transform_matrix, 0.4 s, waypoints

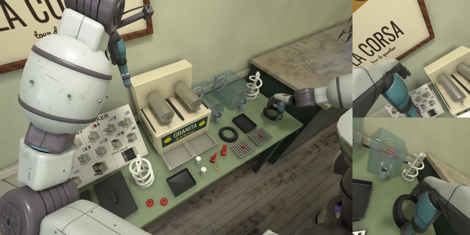R 518 -605 71, 1 -2 -100, 85 -53 2, 95, tips 21 1 154, 30 116 155, 5 116 154. L 722 179 547, 0 0 -100, -100 0 0, 119, tips 21 14 152, 30 -130 154, 6 -130 154. Base. Camera 214 277 869, 56 -34 -75, -54 -84 -2
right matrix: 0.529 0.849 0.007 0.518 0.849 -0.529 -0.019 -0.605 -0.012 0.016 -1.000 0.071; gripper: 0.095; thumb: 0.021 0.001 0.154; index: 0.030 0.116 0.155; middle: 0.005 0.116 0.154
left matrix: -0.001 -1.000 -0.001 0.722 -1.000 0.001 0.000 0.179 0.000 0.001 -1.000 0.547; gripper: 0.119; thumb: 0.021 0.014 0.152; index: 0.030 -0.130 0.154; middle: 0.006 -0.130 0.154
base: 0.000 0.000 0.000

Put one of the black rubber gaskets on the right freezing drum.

right matrix: 0.269 0.940 0.210 0.534 0.935 -0.202 -0.293 -0.509 -0.233 0.275 -0.933 0.108; gripper: 0.080; thumb: 0.022 0.028 0.153; index: 0.030 0.101 0.156; middle: 0.006 0.104 0.154
left matrix: -0.001 -1.000 -0.001 0.722 -1.000 0.001 0.000 0.179 0.000 0.001 -1.000 0.548
